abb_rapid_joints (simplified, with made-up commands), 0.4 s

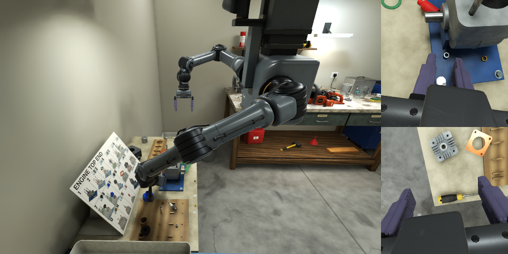R joints 124 71 -127 120 -69 17 48, 399 -325 301, 0 26 -96, 100 0 0, 94. L joints 74 22 -126 63 -18 41 43, 509 65 51, -19 -68 -71, -96 27 1, 26. Torso joints 721. Base. Camera 354 830 772, 0 -89 -46, -100 0 0
T_ROB_R: MoveAbsJ [123.6,71.1,-127.3,119.7,-69.1,17.1,48.3], v10, fine, tool0;
T_ROB_R: g_MoveTo 94.0;
T_ROB_L: MoveAbsJ [74.3,22.0,-125.6,62.7,-17.8,40.8,43.4], v10, fine, tool0;
T_ROB_L: g_MoveTo 26.0;
Set_torso [721.4];
Set_base [0.0,0.0,0.0];

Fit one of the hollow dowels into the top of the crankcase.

T_ROB_L: MoveAbsJ [74.2,22.3,-125.0,64.7,-17.9,38.8,43.6], v30, fine, tool0;
Set_base [0.0,0.1,0.0];
